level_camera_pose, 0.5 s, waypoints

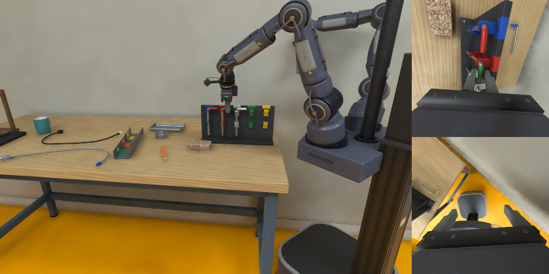R 541 184 1451, 0 100 0, 82 0 57, 110. L 95 310 1173, 6 93 37, 15 -38 91, 21. Base. Camera 1335, -1 36 93, 100 3 0
R635546613500600500582500557110 L524578543506593537515462591021 B500500500

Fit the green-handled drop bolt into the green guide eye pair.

L524575543506593537515462591000
